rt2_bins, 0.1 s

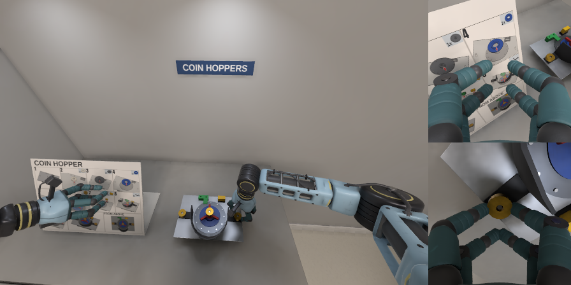R 419 -149 65, 0 0 -100, 74 67 0, 21, tips 18 -19 129, 19 19 130, -19 4 125, -19 -5 126. L 442 331 228, 63 -53 -57, -64 -76 0, 18, tips 18 17 130, 19 -17 131, -19 -17 131, -19 17 131. Base. Camera 139 -8 665, 77 -8 -63, -11 -99 0

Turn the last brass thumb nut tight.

0 126 127 128 128 128 115 240 128 128 128 128 127 128 128 127 128 128 129 128 128 128 128 128 128 128 213 128 128 128 128 128 128 128 128 128 128 128 128 128 128 128
